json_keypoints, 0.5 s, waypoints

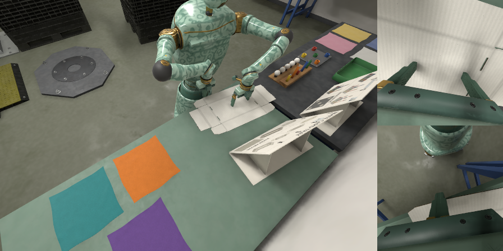R 340 -119 12, 0 0 -100, 0 100 0, 0. L 491 56 15, 1 0 -100, -1 100 0, 110. Base. Camera 1005 -571 818, -51 26 -82, 45 89 0
{"right": {"points": [340.5, -119.3, 132.3, 340.0, -129.1, 12.3, 340.0, -109.1, 12.3]}, "left": {"points": [490.1, 55.7, 134.9, 490.4, 120.6, 14.9, 491.5, -9.2, 14.9]}, "base": [0.0, 0.0, 0.000]}

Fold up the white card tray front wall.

{"right": {"points": [341.5, -118.8, 127.3, 340.8, -128.6, 7.2, 340.8, -108.6, 7.3]}, "left": {"points": [490.2, 56.2, 128.4, 490.3, 121.5, 8.6, 491.4, -8.5, 8.2]}, "base": [0.0, 0.1, 0.000]}
